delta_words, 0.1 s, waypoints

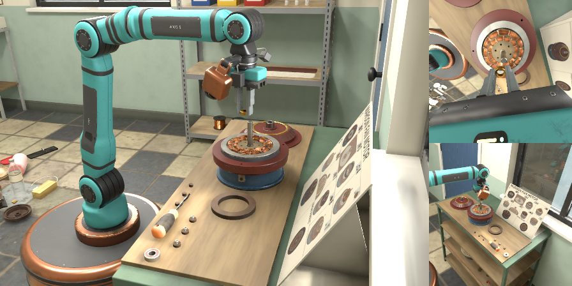R 68 405 1105, 0 100 0, 82 0 -57, 21. Base. Camera 620, -1 41 91, 100 4 0

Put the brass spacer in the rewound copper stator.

R right 16 down 12 away 3 tipaway 0 close 21 B500500500
